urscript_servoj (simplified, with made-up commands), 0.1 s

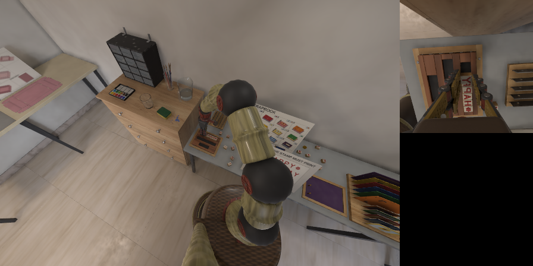R joints -23 28 35 83 -1 33 -47, 577 228 69, 0 -1 -100, 94 -34 0, 25. Torso joints 282. Base. Camera 45 203 956, 50 6 -86, 12 -99 0
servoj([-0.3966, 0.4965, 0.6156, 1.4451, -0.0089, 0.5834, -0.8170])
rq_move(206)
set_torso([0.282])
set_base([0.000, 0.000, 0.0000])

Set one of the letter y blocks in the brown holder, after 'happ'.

servoj([-0.4013, 0.4988, 0.6161, 1.4436, -0.0197, 0.5803, -0.8119])
rq_move(216)
set_base([0.000, 0.000, -0.0001])
